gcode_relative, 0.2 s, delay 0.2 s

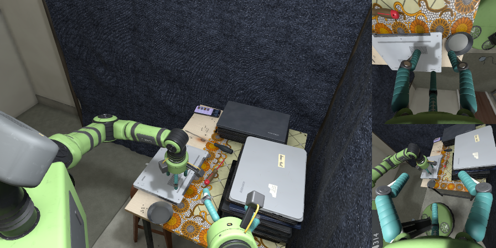R 429 -56 464, 27 85 -45, 96 -26 9, 102. L 435 292 163, 3 14 -99, -36 -92 -14, 64. Camera 242 -349 994, 26 72 -64, 94 -34 0

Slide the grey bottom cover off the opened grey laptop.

T1 G91 G1 X0.0 Y0.0 Z0.0 A0.0 B0.0 C0.0 S102.0
T2 G91 G1 X2.2 Y0.8 Z-26.8 A1.4 B2.8 C0.2 S63.7
